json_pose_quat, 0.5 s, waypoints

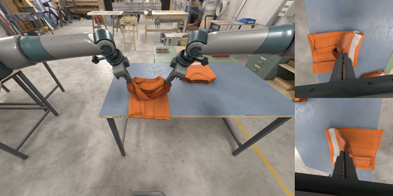R 672 -119 1004, 40 24 -89, -91 24 -34, 3. L 674 100 1005, 39 -22 -90, 92 19 35, 4. Base. Head 0 43. Camera 140 0 1370, 73 0 -69, 0 -100 0
{"right": {"position": [0.672, -0.119, 1.004], "rotation": [0.236, -0.614, 0.752, -0.035], "gripper": 0.003}, "left": {"position": [0.674, 0.100, 1.005], "rotation": [0.224, 0.633, 0.740, 0.043], "gripper": 0.004}, "base": [0.000, 0.000, 0.000], "head": [0.000, 0.750]}

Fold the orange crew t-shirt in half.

{"right": {"position": [0.636, -0.122, 0.963], "rotation": [0.333, -0.638, 0.686, -0.106], "gripper": 0.002}, "left": {"position": [0.637, 0.098, 0.963], "rotation": [0.313, 0.649, 0.682, 0.124], "gripper": 0.002}, "head": [0.000, 0.751]}
